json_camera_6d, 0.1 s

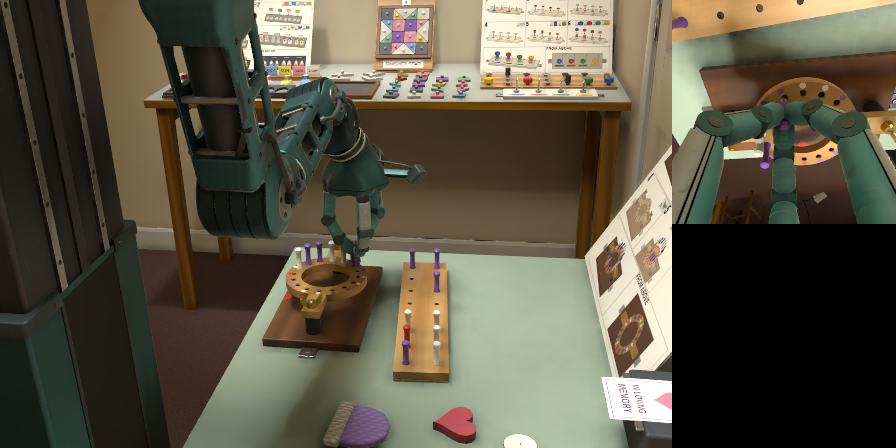R 32 32 1169, 4 92 40, -72 30 -63, 1, tips 0 -8 151, 8 4 152, -8 5 151. Base. Camera 595, -5 -92 -40
{"arm": {"position": [0.032, 0.032, 1.169], "rotation": [0.697, 0.259, -0.669, -0.716, 0.305, -0.628], "gripper": 0.001, "thumb": [0.000, -0.008, 0.151], "index": [0.008, 0.004, 0.152], "middle": [-0.008, 0.005, 0.151]}, "base": [0.000, 0.000, 0.000]}

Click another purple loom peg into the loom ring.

{"arm": {"position": [0.033, 0.038, 1.170], "rotation": [0.696, 0.259, -0.669, -0.717, 0.304, -0.628], "gripper": 0.014, "thumb": [0.000, 0.010, 0.140], "index": [-0.017, -0.009, 0.132], "middle": [0.015, -0.009, 0.133]}, "base": [0.000, 0.000, 0.000]}
